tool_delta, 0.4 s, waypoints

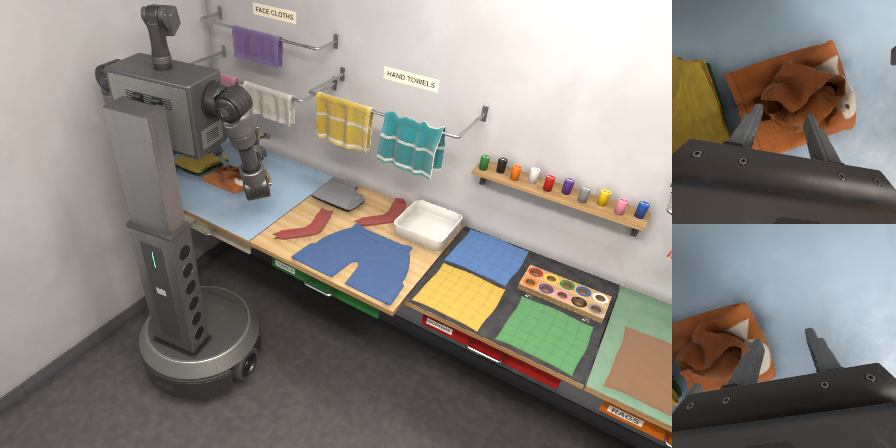R -315 1224 2052, 13 98 14, 81 -2 -59, 55. L -486 1237 2130, 32 93 16, 44 0 -90, 55. Base. Camera 2112, 2 60 80, 100 -3 0

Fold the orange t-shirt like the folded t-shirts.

R540505547498519450500 L471522501513498464500 B500500500
